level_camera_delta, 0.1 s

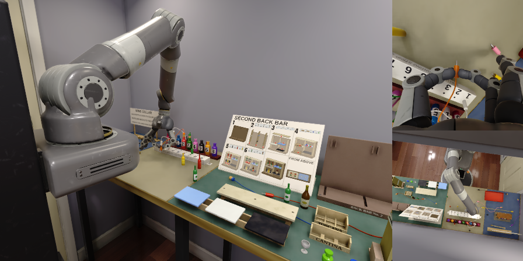R -187 353 1013, -11 99 -12, -99 -9 10, 5, tips 0 -17 159, 30 95 176, 0 11 160, -30 96 176. Base. Camera 1275, 0 25 97, 100 -1 0

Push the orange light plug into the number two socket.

R502497513518498497495t500514492i500500500m500479487r500500500 B500500500
